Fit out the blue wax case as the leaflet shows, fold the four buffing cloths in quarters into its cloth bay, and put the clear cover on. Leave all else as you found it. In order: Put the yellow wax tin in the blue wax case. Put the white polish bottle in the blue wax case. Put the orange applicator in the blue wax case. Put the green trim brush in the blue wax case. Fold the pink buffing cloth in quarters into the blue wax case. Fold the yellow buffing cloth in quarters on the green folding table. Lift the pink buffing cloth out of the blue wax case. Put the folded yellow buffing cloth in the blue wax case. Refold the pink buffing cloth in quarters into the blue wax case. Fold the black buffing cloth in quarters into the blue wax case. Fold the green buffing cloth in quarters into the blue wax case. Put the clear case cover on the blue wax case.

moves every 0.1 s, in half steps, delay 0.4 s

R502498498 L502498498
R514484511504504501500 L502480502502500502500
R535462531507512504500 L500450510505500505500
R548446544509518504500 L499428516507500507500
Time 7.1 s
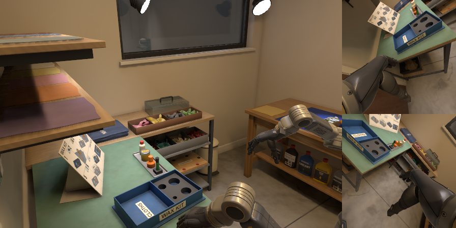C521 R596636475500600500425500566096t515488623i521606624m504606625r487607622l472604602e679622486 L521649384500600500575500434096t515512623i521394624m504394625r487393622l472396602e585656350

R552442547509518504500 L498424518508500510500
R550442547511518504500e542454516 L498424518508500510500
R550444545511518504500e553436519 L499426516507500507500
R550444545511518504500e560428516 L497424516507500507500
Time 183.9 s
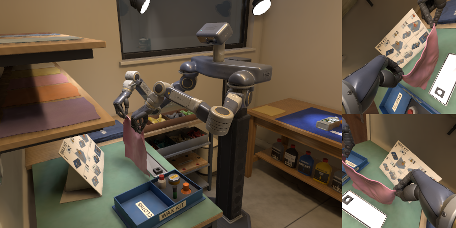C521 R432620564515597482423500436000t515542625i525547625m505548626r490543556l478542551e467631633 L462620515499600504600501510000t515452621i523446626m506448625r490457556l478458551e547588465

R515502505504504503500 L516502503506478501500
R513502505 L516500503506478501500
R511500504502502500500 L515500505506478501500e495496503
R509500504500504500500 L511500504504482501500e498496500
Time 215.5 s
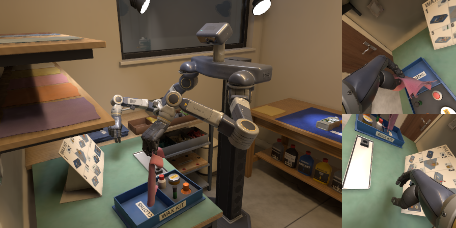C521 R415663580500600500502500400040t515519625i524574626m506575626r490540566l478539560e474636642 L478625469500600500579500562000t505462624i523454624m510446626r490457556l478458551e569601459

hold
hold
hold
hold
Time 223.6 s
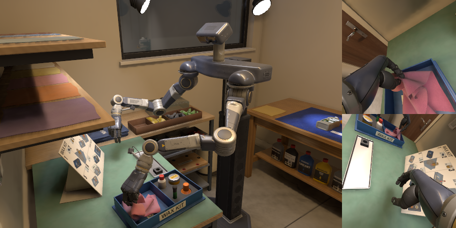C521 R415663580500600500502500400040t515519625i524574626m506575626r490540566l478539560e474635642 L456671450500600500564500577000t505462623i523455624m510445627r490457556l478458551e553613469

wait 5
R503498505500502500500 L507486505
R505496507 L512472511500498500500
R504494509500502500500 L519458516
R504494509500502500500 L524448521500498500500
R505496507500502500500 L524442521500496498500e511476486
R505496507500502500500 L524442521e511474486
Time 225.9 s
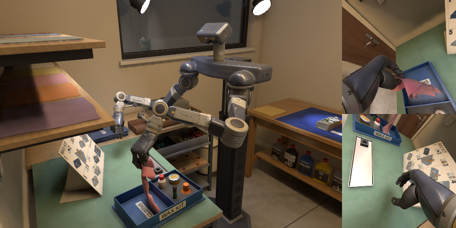C521 R417660587500600500494500400040t515519625i524574626m506575626r490540566l478539560e478637646 L467631462500600500568500573000t505462623i523455624m510445627r490457556l478458551e560597461

R503492515500504500500 L494452529500520500500
R505492515500504500500 L488464542500522500500e485480503
R506494513500504500500e504498511 L481480553502522500500e478486506
R506492513500504500500 L480492559502522500500
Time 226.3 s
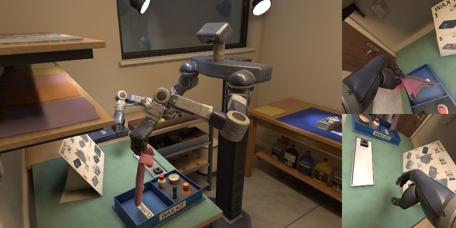C521 R418659590500600500492500400040t515519625i524574626m506575626r490540566l478539560e479638647 L467617464500600500577500564000t505462623i523455624m510445627r490457556l478458551e560591460

R505492515500504500500 L480498559500522500500
R506494513500504500500 L478500559500520500500
R506492513500504500500 L478500559500520500500
R506492513500504500500 L478500561500520500500e473500513
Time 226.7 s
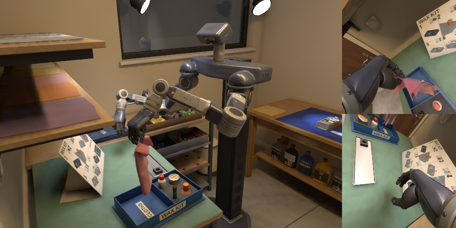C521 R418657593500600500489500401040t515519625i524574626m506575626r490540566l478539560e480638649 L463612475500600500586500551000t506462624i523454624m510445627r490457556l478458551e556588462

R506494513500504500500 L480498561502520502500e471496515
R506494513500504500500 L480498559500522502500e468498516
R506492511500504500500 L480500559500522500500e468500518
R504490511 L478498559500520500500e467500520
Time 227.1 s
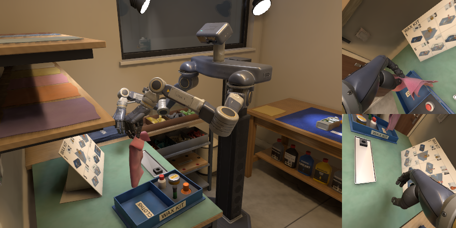C521 R419656596500600500485500401040t515519625i524574626m506575626r490540566l478539560e482638650 L458612488500600500593500537000t506462624i523454624m510445627r490457556l478458551e549589465

R504492513500504500500 L481498557502520500500e467496520
R506496513500504500500 L481502555500520500500
R506492513500504500500 L481498557500520502500
R506490513502504500500 L480498559502520502500
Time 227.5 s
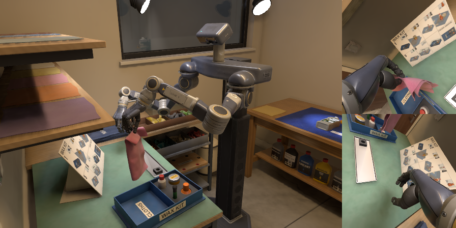C521 R420654599500600500483500401040t515519625i524574626m506575626r490540566l478539560e483638652 L453612501500600500598500522000t506462624i523454624m510445627r490457556l478458551e542588468

R507492514502504500500 L481504557502518500500
R506492513500504500500 L479506557500516500500
R506492513500504500500 L479508557500514500500e468498530
R506492513500504500500 L479512557500512500500e469498531
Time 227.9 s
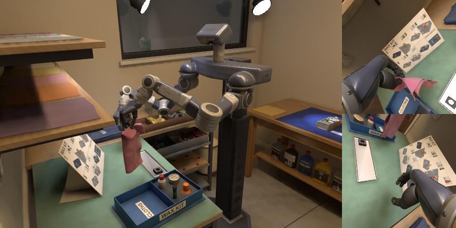C521 R420653602500600500480500402040t515519625i524574626m506575626r490540566l478539560e484639653 L448613514500600500600500506000t507462624i523454624m510445627r490457556l478458551e535588473

R506494513500504500500 L479512557500510502500e469500533
R506494511500504500500 L481512557500510502500e471504533
R506492511500504500500 L479512557500510500500e470506537
R506492513500504500500 L479514557500512500500e470502539
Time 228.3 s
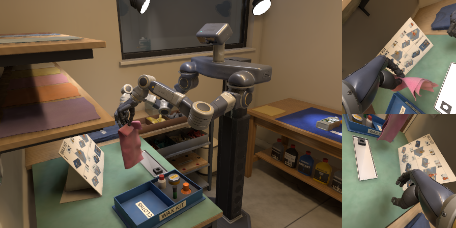C521 R421652605500600500476500403040t515519625i524574626m506575626r490540566l478539560e485639654 L442615528500600500600500495000t507462624i523454624m510445627r490457556l478458551e528588480

R506492513500504500500 L481512555500512500500
R506492511500504500500 L481510553502510502500
R506492511500504500500 L479512553502510502500
R506492511 L479512555500512500500
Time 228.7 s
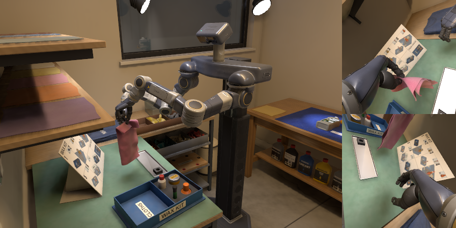C521 R421651608500600500474500404040t515519625i524574626m506575626r490540566l478539560e487639655 L437618539501600499599499488000t507462624i523454624m510445627r490457556l478458551e522588488

R506494509500502500500 L479512557500512500500
R504494509 L479512557500510502500
R505496507500502500500 L479512557500510502500e478496551
R505496505 L481512557502512502500e477496553
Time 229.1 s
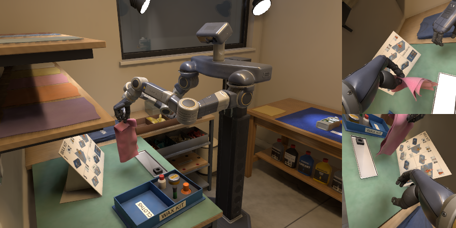C521 R422650610500600500471500404040t515519625i524574626m506575626r490540566l478539560e488639656 L432621551501600500598499479000t507462624i523453624m510445627r490457556l478458551e516589497

R505496505500502502500 L479510557502512502500e481500555
R503494505500504502500 L481512553500510500500e482498560
R503494505 L486508542500508500500
R503494505 L492504529500506502500
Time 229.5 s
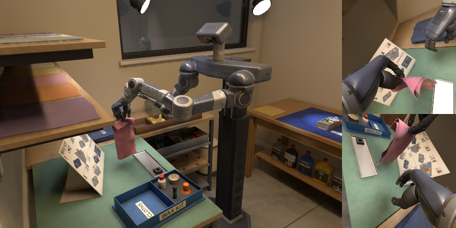C521 R423649612501600500470500405040t515519625i524574626m506575626r490540566l478539560e488639656 L426624564500600500596500471000t508462624i523453624m510445627r490457556l478458551e511589508

R504498503 L498502512
R504498501 L502500502
L504498499
hold
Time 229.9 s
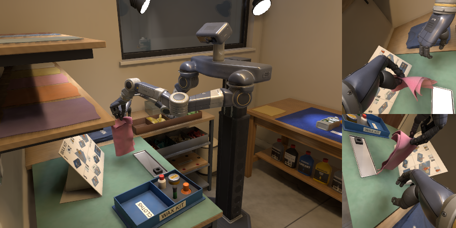C521 R423648613500600500468500405040t515519625i524574626m506575626r490540566l478539560e489639656 L422626574500600499594500465000t508462624i523453624m510445627r490457556l478458551e509589518

hold
hold
hold
hold
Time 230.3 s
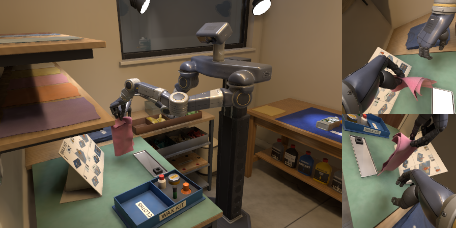C521 R423648613500600500468500405040t515519625i524574626m506575626r490540566l478539560e489639657 L422626574500600499594500465000t508462624i523453624m510445627r490457556l478458551e509589518

hold
hold
hold
hold
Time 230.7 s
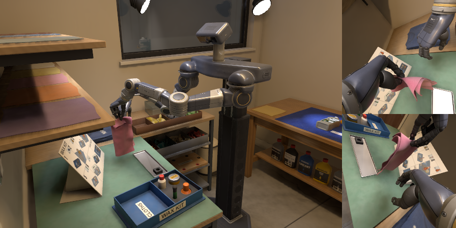C521 R423648613500600500468500405040t515519625i524574626m506575626r490540566l478539560e489639657 L422626574500600499594500465000t508462624i523453624m510445627r490457556l478458551e509589518

hold
hold
hold
hold
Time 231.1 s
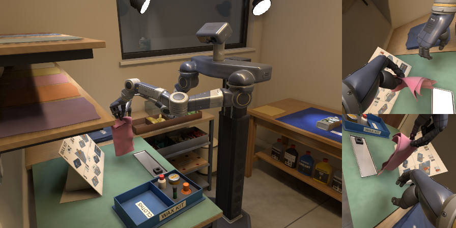C521 R423648613500600500468500405040t515519625i524574626m506575626r490540566l478539560e489639657 L422626574500600499594500465000t508462624i523453624m510445627r490457556l478458551e509589518

hold
hold
hold
hold
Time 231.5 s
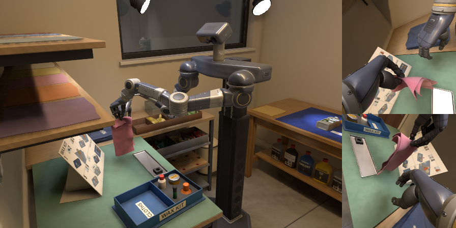C521 R423648613500600500468500405040t515519625i524574626m506575626r490540566l478539560e489639657 L422626574500600499594500465000t508462624i523453624m510445627r490457556l478458551e509589518

hold
hold
hold
hold
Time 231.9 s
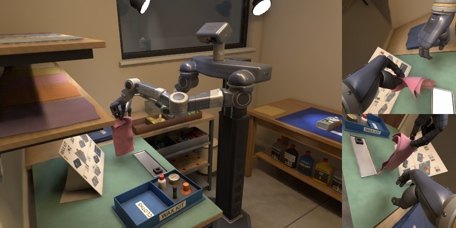C521 R423648613500600500468500405040t515519625i524574626m506575626r490540566l478539560e489639657 L422626574500600499594500465000t508462624i523453624m510445627r490457556l478458551e509589518

hold
hold
L502498498500502500500
L500502500500504500500
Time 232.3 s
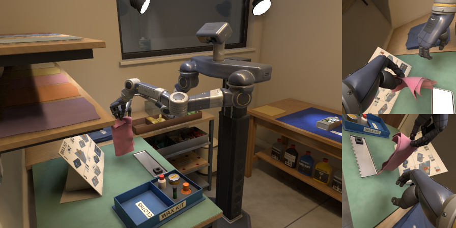C521 R423648613500600500468500405040t515519625i524574626m506575626r490540566l478539560e489639657 L422626574500600499594500465000t508462624i523453624m510445627r490457556l478458551e509589518

L496506501500508500500
L491510502500512500500
L487510504502516500500
L487512504502518500500
L487512502500516500500
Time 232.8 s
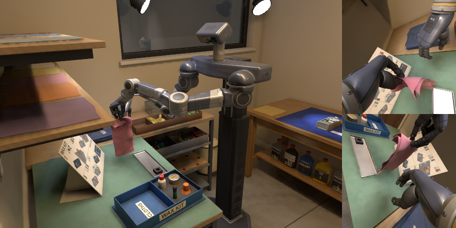C521 R423648613500600500468500405040t515519625i524574626m506575626r490540566l478539560e489639657 L421627574500600499593500462000t508462624i523453624m510445627r490457556l478458551e508589519

L492510500500512502500
L496506501500508502500
hold
L504500499500502500500
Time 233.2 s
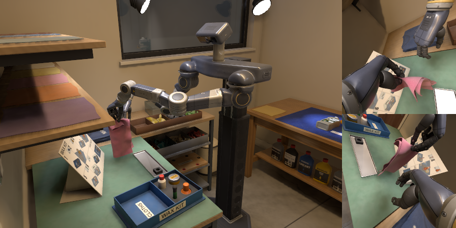C521 R423648613500600500468500405040t515519625i524574626m506575626r490540566l478539560e489639657 L418630575501600500587499451000t508462624i523453624m510445627r490457556l478458551e508590525

L504498499
hold
hold
hold
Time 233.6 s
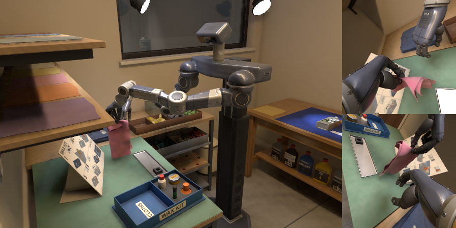C521 R423648613500600500468500405040t515519625i524574626m506575626r490540566l478539560e489639657 L416631575500600500585500448000t508462624i523453624m510445627r490457556l478458551e507590526

hold
L505496497
L507496497
hold
